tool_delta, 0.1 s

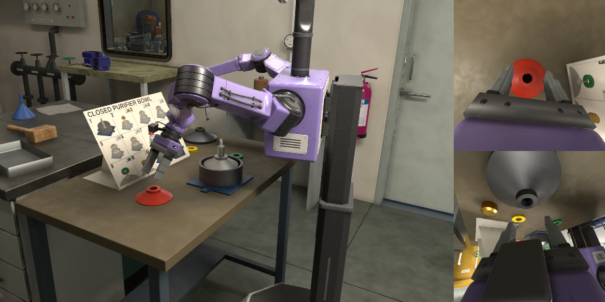R -118 510 1876, 10 83 -55, 98 0 18, 62. L -236 529 1249, -42 83 -37, -65 0 76, 62. Base. Camera 1471, 1 34 94, 100 -2 0

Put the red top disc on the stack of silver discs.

R500500500 L499500501 B500500500
